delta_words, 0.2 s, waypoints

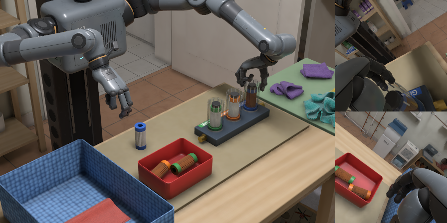R -157 912 1442, 0 100 0, 65 0 -76, 48, tips 17 14 123, 26 79 125, 6 79 125, -13 40 67. L 301 1013 1760, 0 100 1, 83 0 -56, 59, tips 17 -8 124, 27 -85 125, 6 -82 125, -13 -40 66. Base. Camera 1990, 0 54 84, 100 1 0

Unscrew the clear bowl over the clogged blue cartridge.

R right 0 close 1t500500500i500501500m500500500r500500498 L right 0 ccw 1 close 7t500498500i500504500m500504500r500500499 B500500500
